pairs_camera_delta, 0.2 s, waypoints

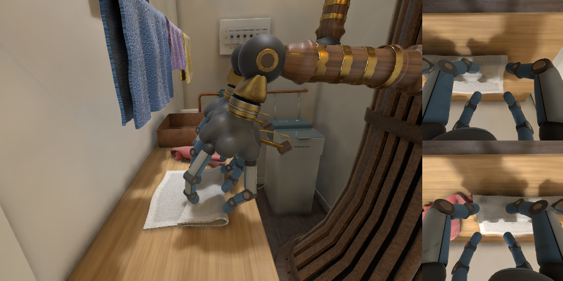R 5 52 617, -30 89 35, -68 6 -73, 80, tips 0 -50 179, 50 0 179, 0 50 179, -50 0 179. L 2 110 467, -31 88 35, 66 46 -59, 80, tips 0 50 179, 50 0 179, 0 -49 179, -49 0 179. Base. Camera 1202, -3 -93 -36

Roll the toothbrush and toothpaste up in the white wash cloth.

R: position x=+5 y=+9 z=-2 rotation rx=+0.0 ry=+1.3 rz=-3.3 grip=+4 thumb thumb_x=+0 thumb_y=-1 thumb_z=+0 index index_x=+1 index_y=+0 index_z=+0 middle middle_x=+0 middle_y=+1 middle_z=+0 ring ring_x=-1 ring_y=+0 ring_z=+0 | L: position x=+5 y=+7 z=+4 rotation rx=-0.3 ry=+1.3 rz=-3.3 grip=+4 thumb thumb_x=+0 thumb_y=+1 thumb_z=+0 index index_x=+1 index_y=+0 index_z=+0 middle middle_x=+0 middle_y=-1 middle_z=+0 ring ring_x=-1 ring_y=+0 ring_z=+0 | base forward=+0 left=+0 turn_left=+0.0
